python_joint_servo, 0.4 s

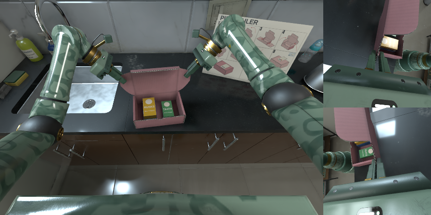R joints 68 16 -40 54 122 -120 -27, 578 -108 1021, -15 60 -79, 99 11 -11, 2. L joints 50 17 -14 79 116 -135 -3, 544 159 1022, -1 -62 -79, -99 -12 11, 11. Torso joints 378. Base. Head 0 54. Camera 125 0 1405, 58 0 -81, 0 -100 0
right.servo_j([1.190, 0.282, -0.695, 0.936, 2.134, -2.092, -0.469])
right.gripper.move(0.002)
left.servo_j([0.875, 0.305, -0.250, 1.378, 2.023, -2.363, -0.046])
left.gripper.move(0.011)
torso.move(0.378)
base.move(0.000, 0.000, 0.000)
head.move(0.000, 0.948)

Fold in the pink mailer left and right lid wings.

right.servo_j([1.190, 0.281, -0.695, 0.934, 2.134, -2.092, -0.471])
right.gripper.move(0.004)
left.servo_j([0.877, 0.305, -0.251, 1.376, 2.024, -2.363, -0.046])
left.gripper.move(0.003)
head.move(-0.001, 0.948)
